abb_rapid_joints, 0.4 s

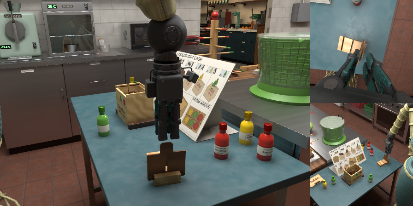R joints 169 23 -48 137 -11 -19 2, 349 -554 155, 4 3 -100, -68 -73 -5, 20. Torso joints 643. Base. Camera -126 -859 417, 77 55 -32, 57 -82 -2
MoveAbsJ [168.6,22.5,-47.6,137.2,-10.6,-18.7,1.7], vmax, fine, tool0;
g_MoveTo 20.3;
Set_torso [643.0];
Set_base [0.0,0.0,0.0];

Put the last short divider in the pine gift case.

MoveAbsJ [165.3,25.4,-46.7,137.1,-10.7,-14.9,1.8], vmax, fine, tool0;
